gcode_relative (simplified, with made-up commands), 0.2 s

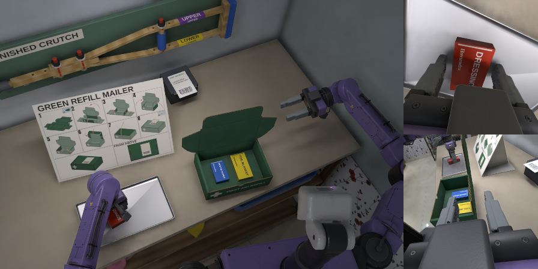R 573 -169 1018, -9 96 -26, 100 9 0, 44. L 384 452 825, 0 0 -100, 41 -91 0, 77. Base. Camera -110 333 2110, 50 -15 -85, -19 -98 7

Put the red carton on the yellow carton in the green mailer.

T2 G91 G1 X0.2 Y0.4 Z0.0 A0.0 B-0.4 C0.2 S73.9
